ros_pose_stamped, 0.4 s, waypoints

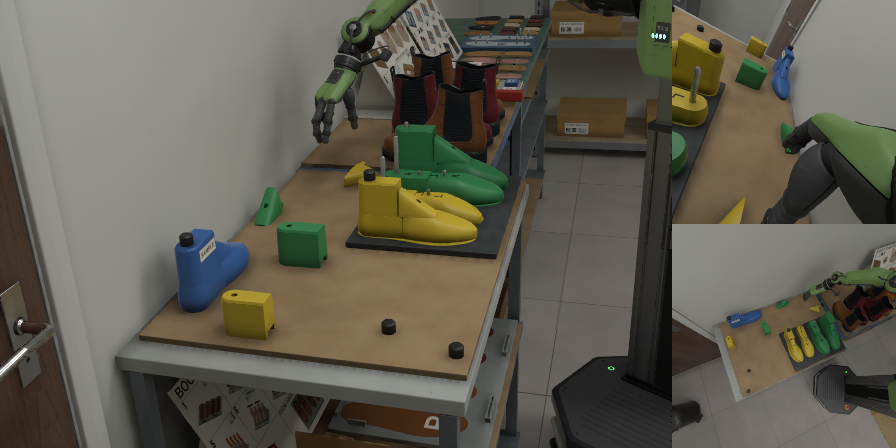R 503 -579 155, 0 0 -100, 99 11 0, 96, tips 15 -8 124, 24 102 125, 7 102 126, -10 41 66. Base. Camera 1716 808 746, -59 -69 -41, -74 67 -7
pose: {position: {x: 0.5031, y: -0.5794, z: 0.1550}, orientation: {x: -0.666, y: -0.746, z: -0.001, w: 0.001}}
gripper: {position: 0.0956}
thumb: {thumb_x: 0.0149, thumb_y: -0.0083, thumb_z: 0.1242}
index: {index_x: 0.0237, index_y: 0.1020, index_z: 0.1255}
middle: {middle_x: 0.0066, middle_y: 0.1024, middle_z: 0.1258}
ring: {ring_x: -0.0098, ring_y: 0.0406, ring_z: 0.0657}
base: {forward: 0.0000, left: 0.0000, turn_left: 0.000}

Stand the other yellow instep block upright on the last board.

pose: {position: {x: 0.5033, y: -0.5791, z: 0.1201}, orientation: {x: -0.666, y: -0.746, z: -0.002, w: -0.001}}
gripper: {position: 0.0955}
thumb: {thumb_x: 0.0150, thumb_y: -0.0083, thumb_z: 0.1243}
index: {index_x: 0.0236, index_y: 0.1019, index_z: 0.1255}
middle: {middle_x: 0.0066, middle_y: 0.1026, middle_z: 0.1258}
ring: {ring_x: -0.0099, ring_y: 0.0406, ring_z: 0.0658}
base: {forward: -0.0001, left: 0.0000, turn_left: 0.000}
